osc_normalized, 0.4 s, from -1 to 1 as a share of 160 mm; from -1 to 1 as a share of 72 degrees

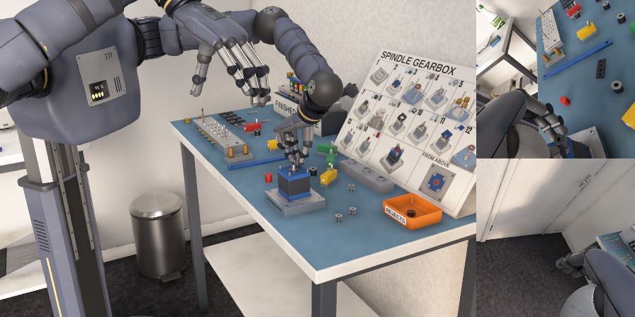R 560 -183 383, 0 0 -100, 100 0 0, 96, tips 15 -12 123, 21 106 124, 4 106 125, -13 107 122, -28 104 102. L 496 227 108, -1 0 -100, 90 -43 0, 7, tips 16 -35 124, 25 -57 125, 7 -58 125, -10 -43 56, -22 -42 51. Base. Camera 939 -806 575, -47 80 -38, 87 49 -5

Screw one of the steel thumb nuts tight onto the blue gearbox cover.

[0.000, 0.000, 0.000, 0.000, 0.000, 0.000, -1.00, 0.000, 0.000, 0.000, 0.000, 0.000, 0.000, 0.000, 0.000, 0.000, 0.000, 0.000, 0.000, 0.000, 0.000, 0.000, -0.001, 0.000, 0.014, 0.005, -0.005, 0.348, 0.68, 0.002, 0.055, 0.010, 0.005, -0.033, 0.005, 0.000, -0.041, 0.006, 0.000, 0.000, 0.000, 0.000, 0.000, 0.000, 0.000, 0.000, 0.000]
